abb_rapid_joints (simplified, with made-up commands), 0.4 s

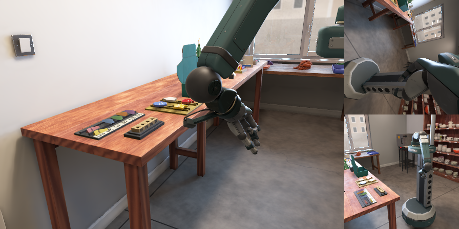R joints -66 77 64 90 138, 225 401 95, -50 -14 -85, 14 -99 8, 12, tips 15 28 124, 16 65 125, 6 43 74. Torso joints 858. Base. Camera 49 1006 384, 55 -77 -32, -82 -57 -3
MoveAbsJ [-66.1,76.7,64.2,89.7,138.3], v10, fine, tool0;
g_MoveTo 11.6;
Set_thumb [15.5,27.7,124.3];
Set_index [15.7,65.3,125.1];
Set_middle [6.3,43.4,73.8];
Set_torso [858.1];
Set_base [0.0,0.0,0.0];

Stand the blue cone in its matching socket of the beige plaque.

MoveAbsJ [-66.0,76.8,64.1,89.8,138.3], v300, fine, tool0;
g_MoveTo 11.1;
Set_thumb [15.4,28.0,124.2];
Set_index [15.5,65.6,125.1];
Set_middle [6.3,43.3,73.9];
Set_base [104.6,-0.1,-0.1];
